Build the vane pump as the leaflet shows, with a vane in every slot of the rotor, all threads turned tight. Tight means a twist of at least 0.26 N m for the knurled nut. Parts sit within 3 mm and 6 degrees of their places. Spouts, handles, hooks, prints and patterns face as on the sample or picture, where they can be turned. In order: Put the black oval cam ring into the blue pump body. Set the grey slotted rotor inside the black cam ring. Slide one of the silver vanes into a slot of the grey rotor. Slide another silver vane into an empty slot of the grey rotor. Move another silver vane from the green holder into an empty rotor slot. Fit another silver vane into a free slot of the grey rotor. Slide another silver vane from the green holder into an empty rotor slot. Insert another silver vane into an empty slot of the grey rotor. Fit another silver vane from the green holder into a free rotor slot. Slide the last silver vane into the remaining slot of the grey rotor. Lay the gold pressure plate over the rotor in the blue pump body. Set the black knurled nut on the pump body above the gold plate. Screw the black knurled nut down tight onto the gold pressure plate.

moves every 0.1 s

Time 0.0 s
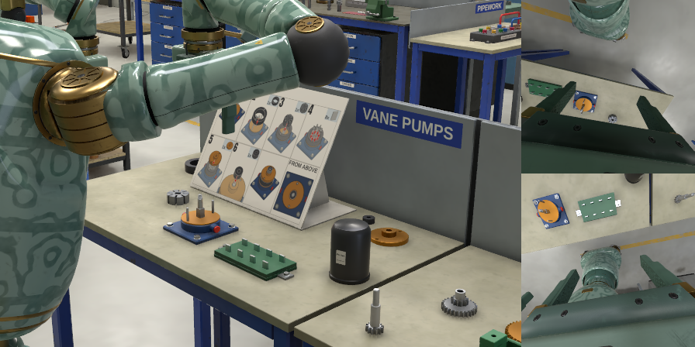C518 R477592589500600500570500428110e520550533 L417602632500600500431500572110e372542688

hold
B501502499
B504506495
B509513489
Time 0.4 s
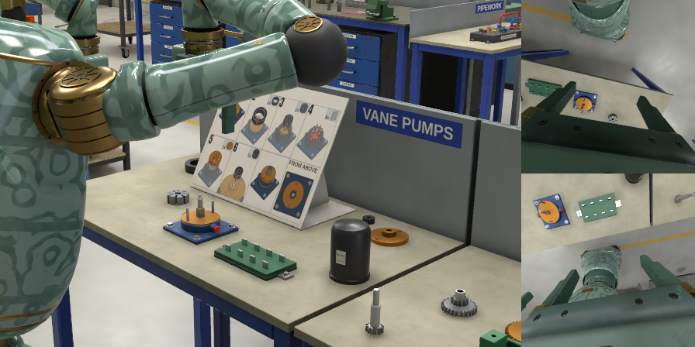C518 R477592590500600500569500427110e519550533 L418602633500600501432499573110e373542689

R500500501 L500500501 B513519484
B516524479
B519528476
B522531473
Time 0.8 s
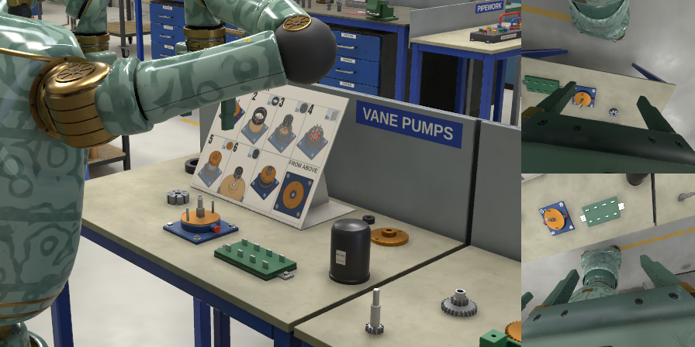C518 R477592597500600500564500423110e516550537 L421602644500600501437499577110e379542701

B523533472
B523534471
B523533471
R499499499 B522531473
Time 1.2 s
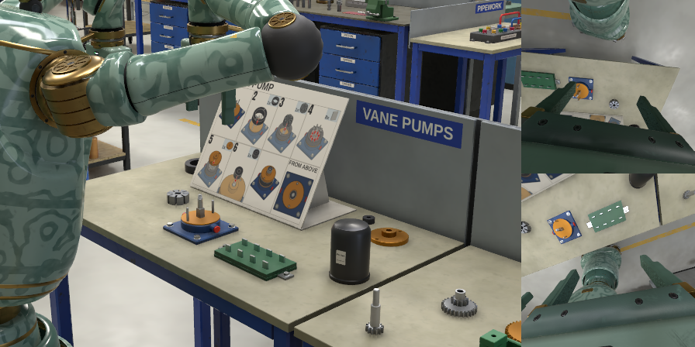C518 R478592606500600500557500418110e511550542 L426602658500600500444500583110e389542718

B520528476
B517525479
B513520483
B509514489
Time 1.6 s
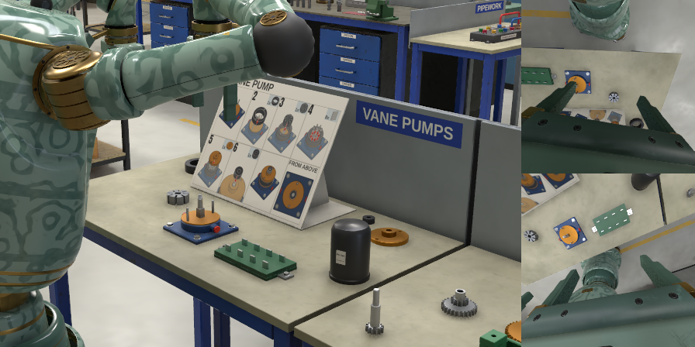C518 R479592612500600500552500415110e509550547 L430602667500600500449500586110e398542730

B505507494
hold
hold
hold
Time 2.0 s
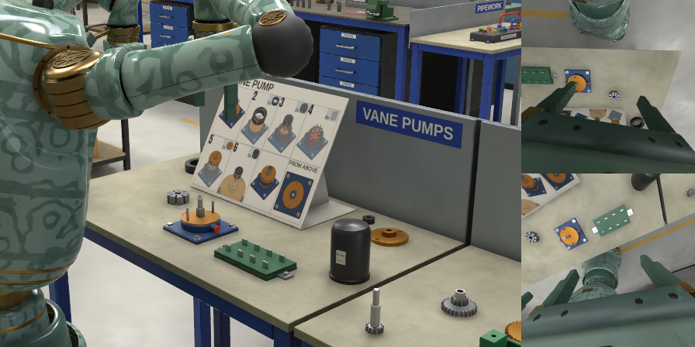C518 R480592612500600500552500414110e508550548 L431602667500600501449500586110e400542732

hold
hold
hold
R505506497 L500504507500504500490
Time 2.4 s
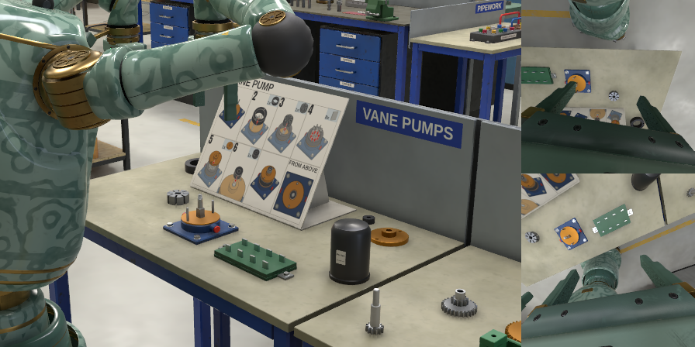C518 R480593612500600500552500414110e508551547 L431603669500600500451500587100e399543733

R512515494 L502510517500508500500
R521525490 L504516529500513500500
R528532487 L505521538500518500500
R530534486 L505524543500520500500
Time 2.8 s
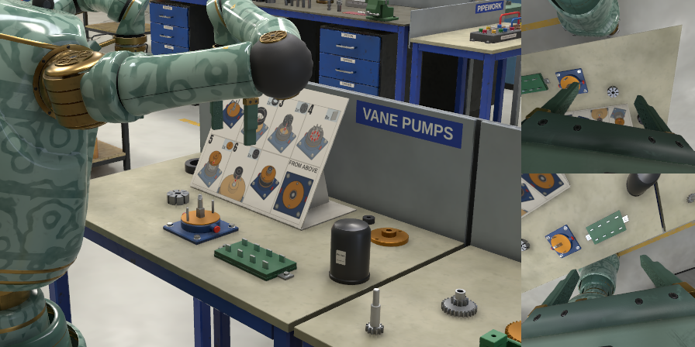C518 R490604608499600500552500414110e508556540 L433610681500600500470500595100e391553738

R529533487 L506525545500521499500
R522526489 L506525545501522499500
R514517492 L506526546501522500500
R507508496 L507526546501522500500
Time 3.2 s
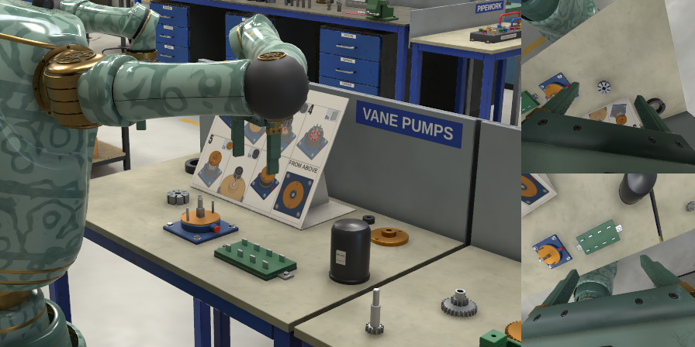C518 R498614604499600500552500414110e506562533 L435622701499600499502501600100e378567743

L509526546501522499500
L513526545501522499500
L515526544501522499500
L519526542501522499500
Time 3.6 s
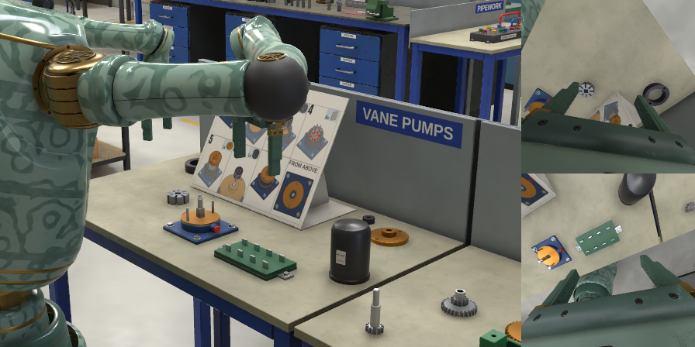C518 R498614604500600500552500414110e506563532 L441633720499600500534500594100e372575743

L521525541501522499500
L523525540501521499500
L524525540501521499500
L525525540500522499500
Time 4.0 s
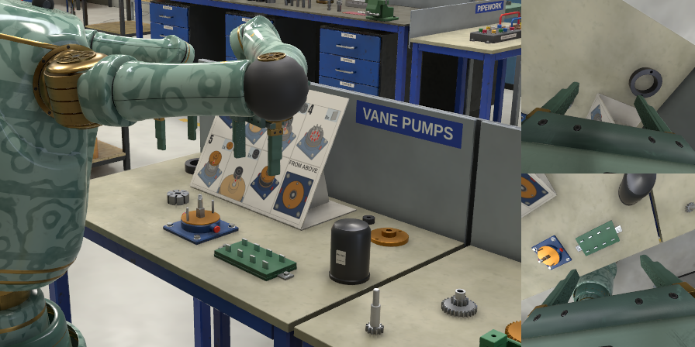C518 R498614604500600500552500414110e506563532 L450644737499600500562501578100e378582742

L526525539500522498500
L525524537501521498500
L522522534501519499500
L518516526501515499500
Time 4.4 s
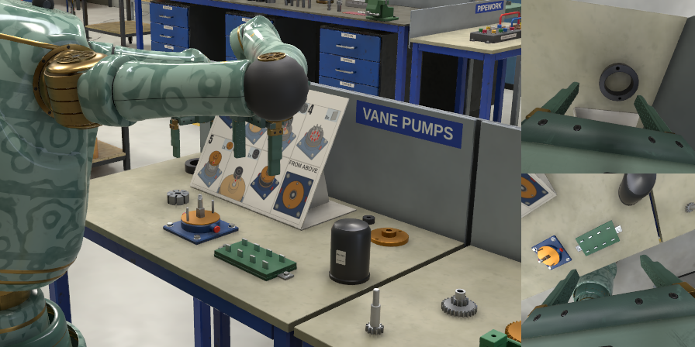C518 R498614604500600500552500414110e506563533 L459655753499600499583502556100e389589739

L513510517501510499500
L507504508
L503501502501501499500
hold
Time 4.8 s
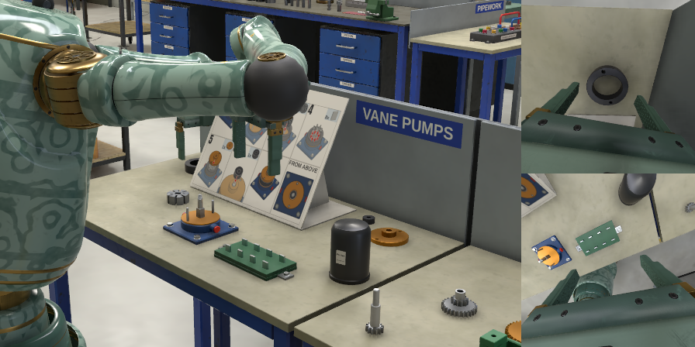C518 R498614604500600500552500414110e506563533 L462657756499600500586501551100e393591737

hold
hold
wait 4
L500498500
R499499500
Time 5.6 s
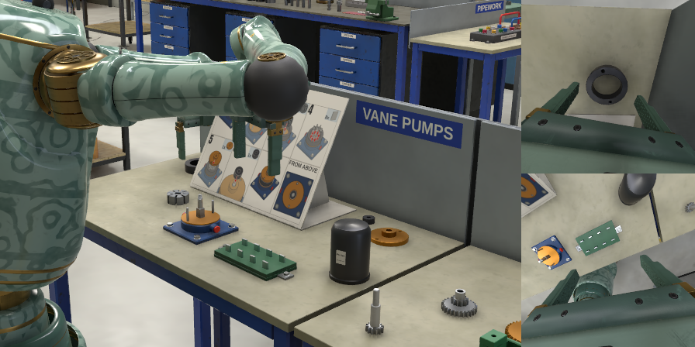C518 R498614604500600500552500414110e506563533 L462657756500600500586500551100e393591737

hold
hold
hold
L497508499
L496516499
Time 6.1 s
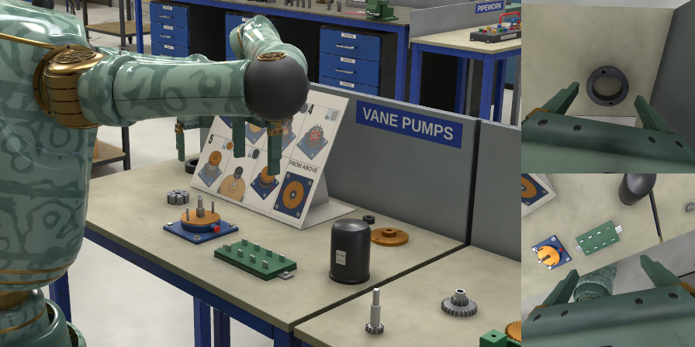C518 R498614604500600500552500414110e506563533 L461659756499600500586501551100e393591737

L497518500
L499515500
L500509500
L500502500
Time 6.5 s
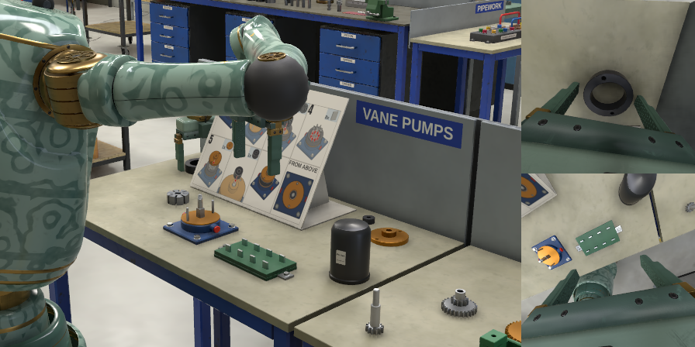C518 R498614604500600500552500414110e506563533 L461665756500600500586501551100e393594736

hold
L499499500500500500460
L499499500500500500460
L500499500500500500460
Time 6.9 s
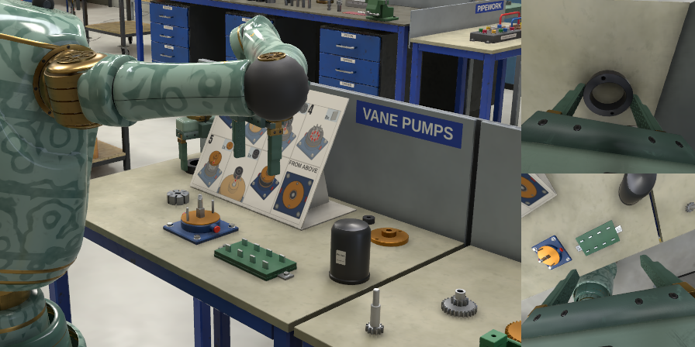C518 R498614604500600500552500414110e506563533 L461665756499600500586501551081e393594736

L500499500500500500490
L500499500500500499490
L500499499500500500490
hold
hold
L499499500
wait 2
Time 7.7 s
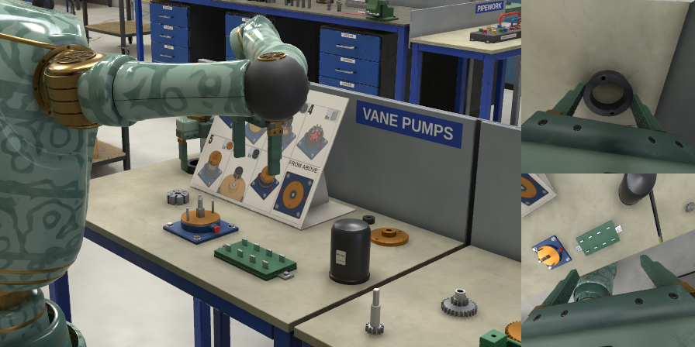C518 R498614604500600500552500414110e506563533 L461665756500600500586501551081e393594736

hold
L500489500
L499478499
L496464494
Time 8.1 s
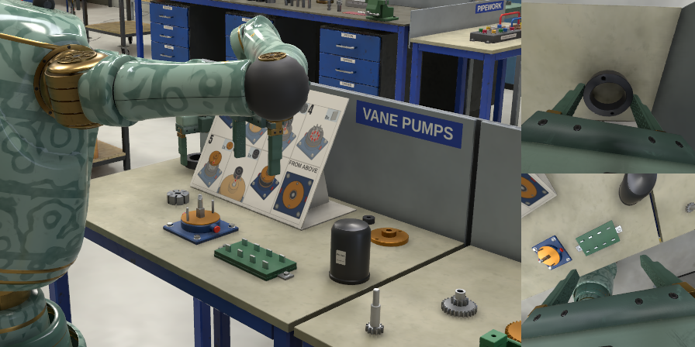C518 R498614604500600500552500414110e506563533 L460659756499600500586501551081e392593737

L491455486
L484456475
L478463465
L475470459
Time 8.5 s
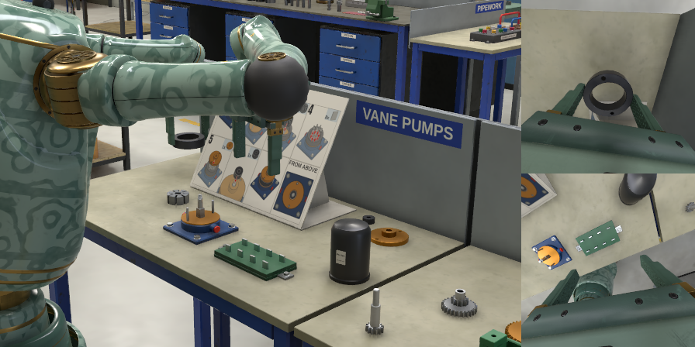C518 R498614604500600500552500414110e506563533 L453643744500600501586500551081e382585741

L476474456
L482478452
L490482449499502500500
L499487446499509500500
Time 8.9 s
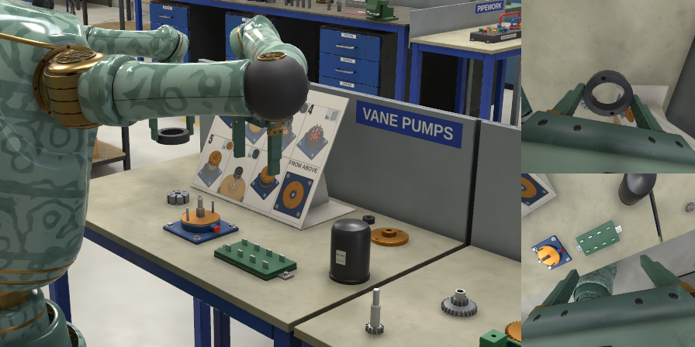C518 R498614604500600500552500414110e506563533 L447635724500600500587500549081e376581742

L506491445499517500500
L511495447500526500500
L515497448500534500500
L517498449500537500500
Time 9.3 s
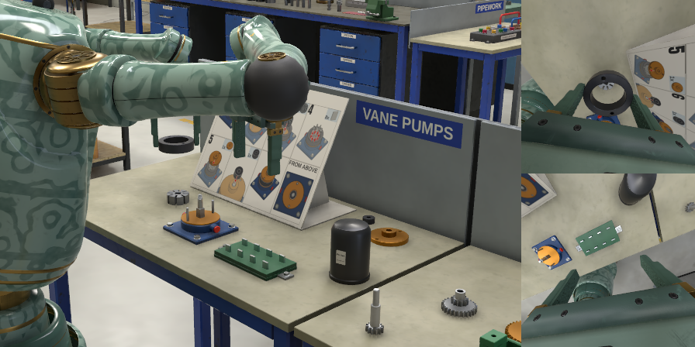C518 R498614604500600500552500414110e506563533 L453634701500600500600500508081e389583740

L516498449500536500500
L516498448500536500500
L516497449500536500500
L516498449500536500500
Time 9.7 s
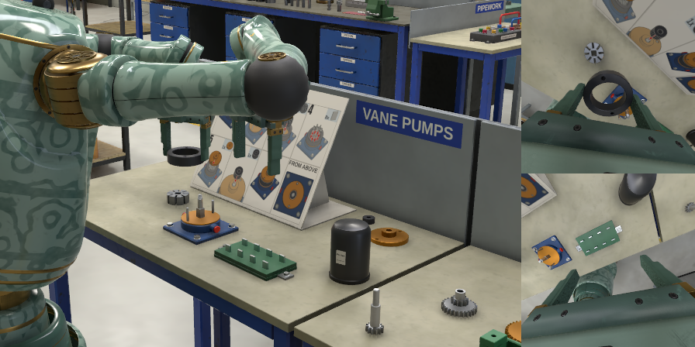C518 R498614604500600500552500414110e506563533 L460635679499600501589501455081e408586732

L516498450499536499500
L516501450499536499500
L515505452500536500500
L512516463500533500500
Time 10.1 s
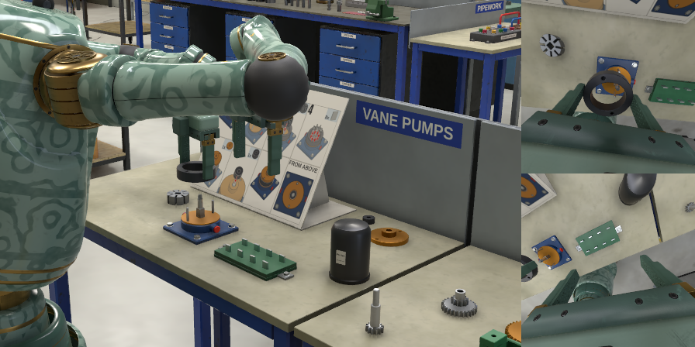C518 R498614604500600500552500414110e506563533 L467637659499600501553501415081e425590718

L507524477499528500500
L502524490499519500500
L500516498500510499500
L500507501500504499500
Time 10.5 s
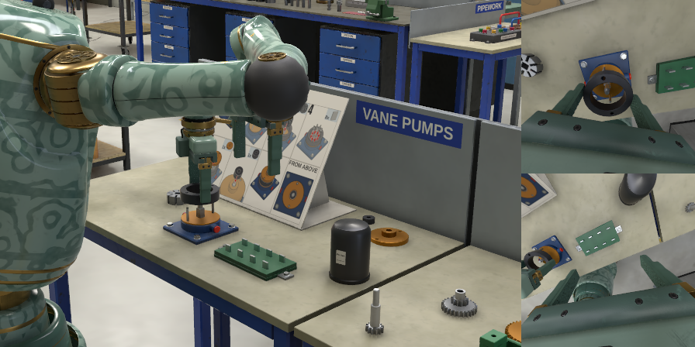C518 R498614604500600500552500414110e506563533 L469647655500600500530500405081e426600712

hold
L499498500
hold
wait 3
L499498500
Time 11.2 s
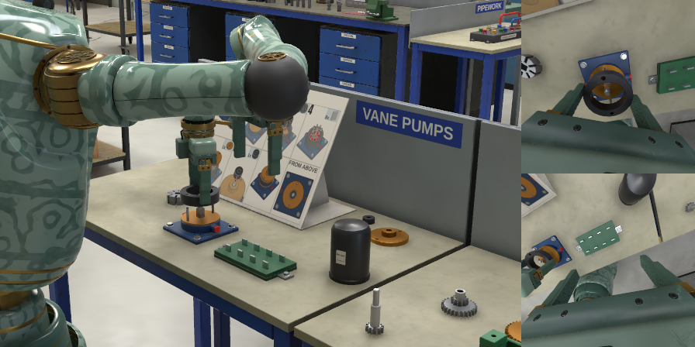C518 R498614604500600500552500414110e506563533 L469647655500600500530500405081e426601712

L499499501
L499501501
L499502500
L499503500
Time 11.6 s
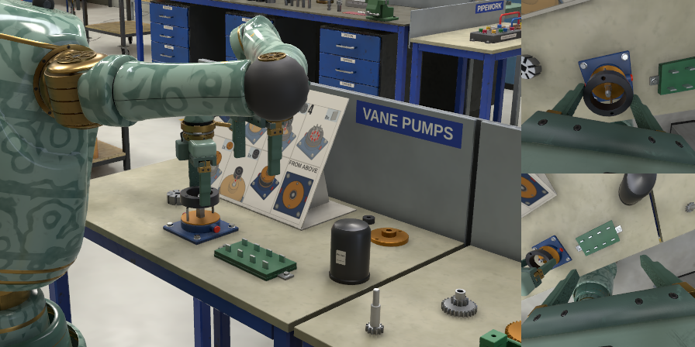C518 R498614604500600500552500414110e506563533 L469648655500600500530500405081e425602712

L499503500
L500503500
L499503499
L499503499
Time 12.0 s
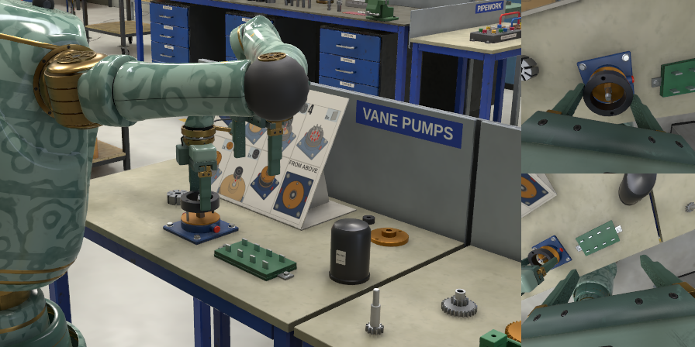C518 R498614604500600500552500414110e506563533 L469651655500600500530500405081e424604711

L499502499
L499502500
L499503500e497507498
L499503500e497507497
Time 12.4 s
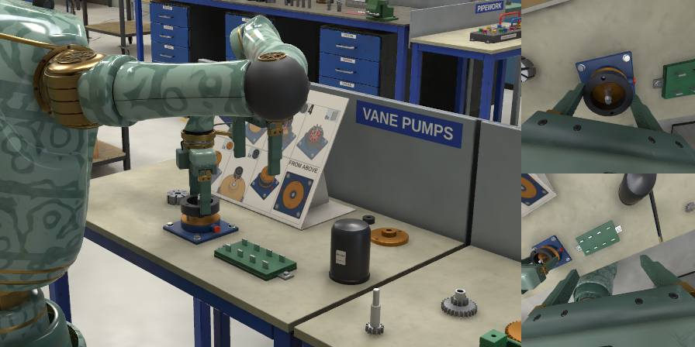C518 R498614604500600500552500414110e506563533 L469653655500600500530500405081e423607711

L499502499e499504498
L499502499e499502499
L499503500e499502499
L499503500e499503499
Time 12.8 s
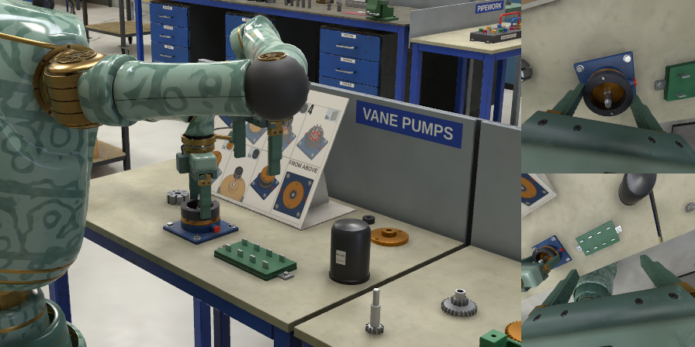C518 R498614604500600500552500414110e506562533 L469655655500600500530500405081e422609710

L499503500e499503499
L499501500e500501500
L499499500
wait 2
L499497500
hold
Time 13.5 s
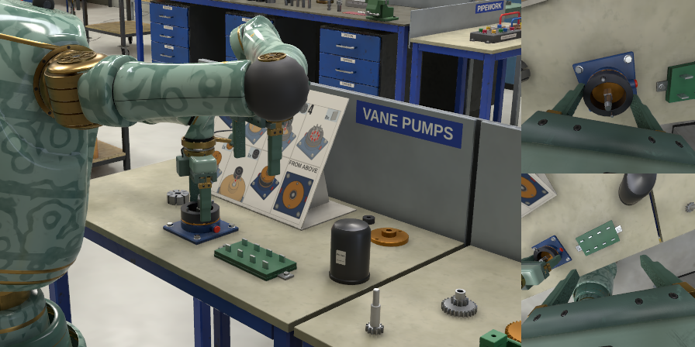C518 R498614604500600500552500414110e506563533 L469657655500600500530500405081e422610710

hold
hold
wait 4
L499499500500500500513
hold
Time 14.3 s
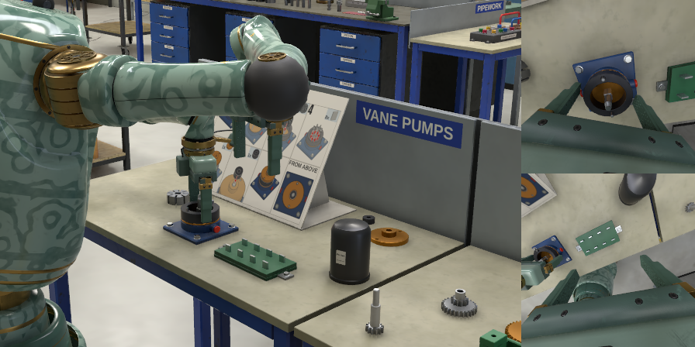C518 R498614604500600500552500414110e506563533 L469656655500600500530500405094e422610710

hold
hold
L500498500
L499491499500499500500
L499481500500498500500
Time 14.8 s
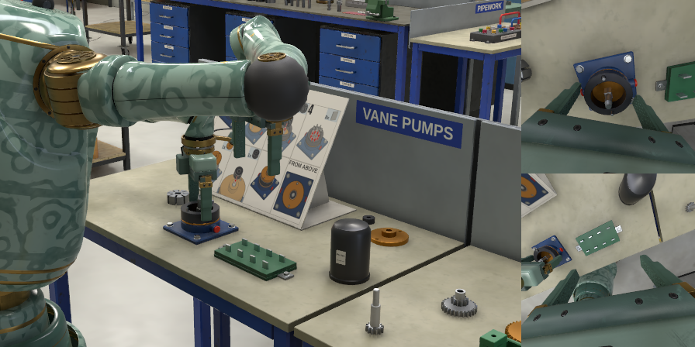C518 R498614604500600500552500414110e506563533 L469655655500600500531500405094e423608710

L498468504500496500500
L496461510500493500500
L490471525500491501500
L485486539500491501473
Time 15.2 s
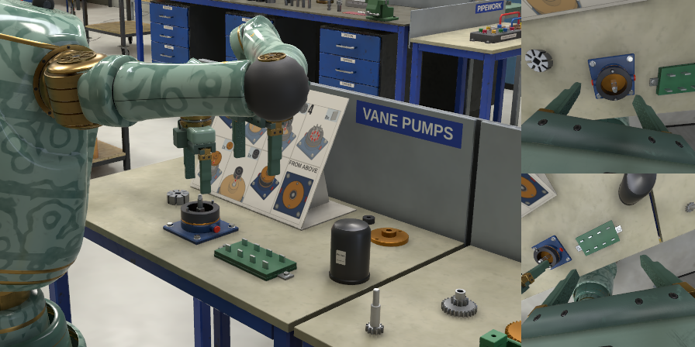C518 R498614604500600500552500414110e506563533 L466641663500600500541500409094e420596721

L483503546500491500500e464503529
L484515547500490500500e459513525
L483522545500490501500e458515520
L484523543500491500500
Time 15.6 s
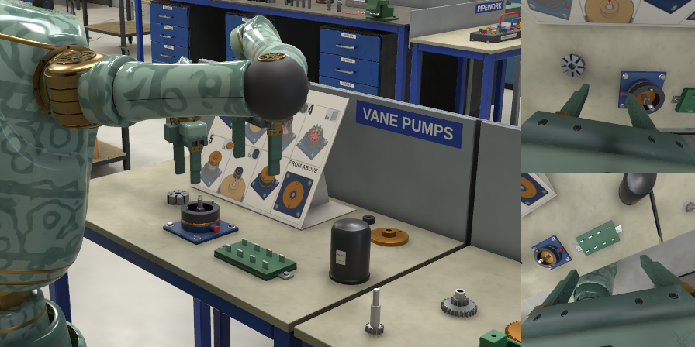C518 R498614604500600500552500414110e506563533 L459647680500600500552500415067e406600728

L485523542501492500500
L486522538501493500500
L490516528500494500500
L493510518500496500500
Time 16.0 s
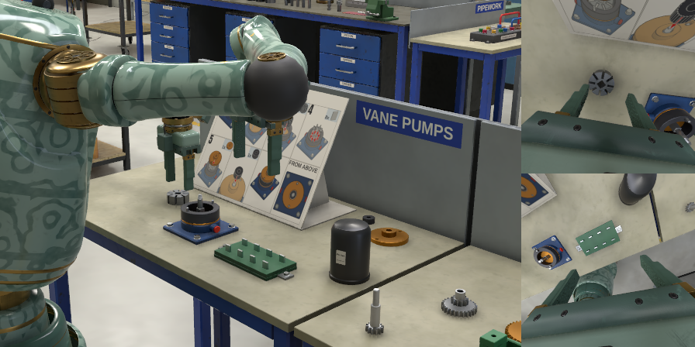C518 R498614604500600500552500414110e506563533 L454656696500600500561500421067e391604732

L496505508
L499501502
hold
hold
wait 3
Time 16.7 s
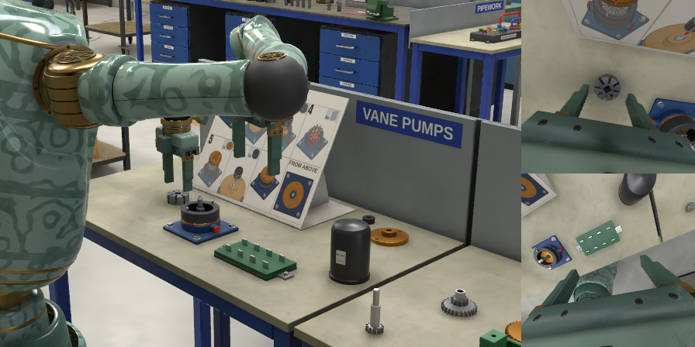C518 R498614604500600500552500414110e506563533 L453657698500600500562500422067e390604733

L499505500500499500500
L498511500
L498512500
L499510500
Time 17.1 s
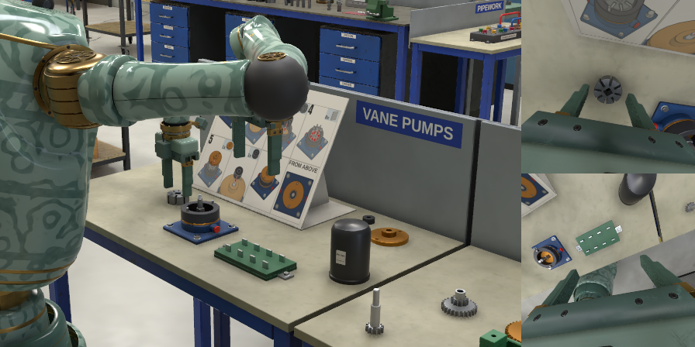C518 R498614604500600500552500414110e506563533 L452661698500600500563500422067e389606732

L500506500
hold
hold
L499499499500500500460
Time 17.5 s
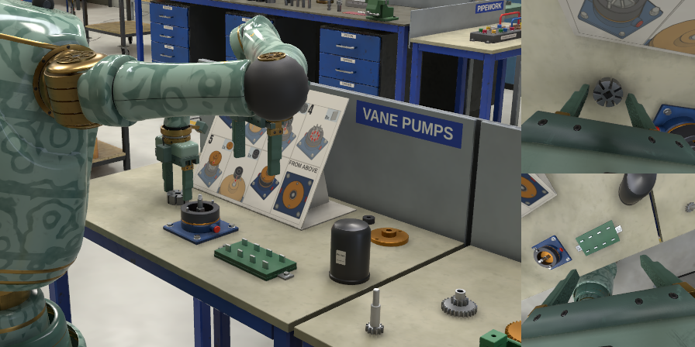C518 R498614604500600500552500414110e506563533 L452662698499600500563500422067e389607732

L499499500500500500460
L500499500500500500460
L500499500500500500490
L500499500500500499490
